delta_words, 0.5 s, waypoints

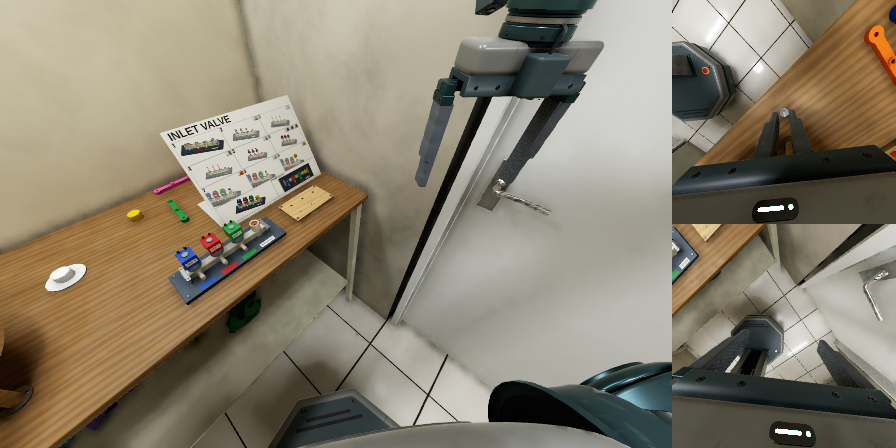R 204 198 301, 0 100 0, 100 0 6, 128. L -711 472 -200, 0 100 0, -98 0 -22, 19. Base. Camera 514, 0 72 70, 100 0 0

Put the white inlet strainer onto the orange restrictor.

R right 0 tipaway 0 L left 1 down 22 away 1 cw 1 B500500500
